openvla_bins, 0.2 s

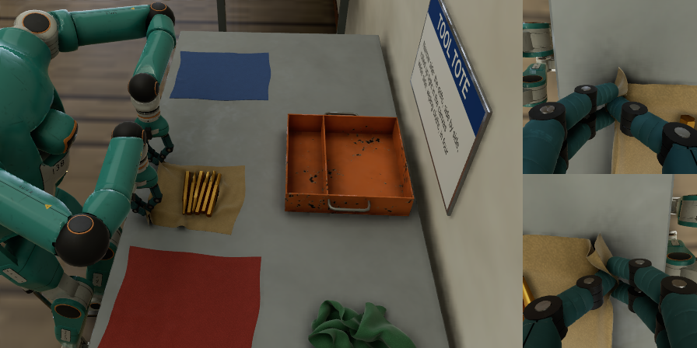R -292 84 1300, 0 70 71, -100 -3 3, 0, tips 0 -3 146, 12 6 147, -12 6 148. L -288 -46 1426, 1 71 70, 100 3 -4, 0, tips 0 6 146, 12 -1 147, -12 -2 147. Base. Camera 1022, 0 -70 -71

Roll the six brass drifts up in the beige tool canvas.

128 128 128 128 128 128 0 128 128 128 128 128 128 128 128 128 128 128 128 128 128 128 0 128 128 128 128 128 128 128 128 128 114 129 128
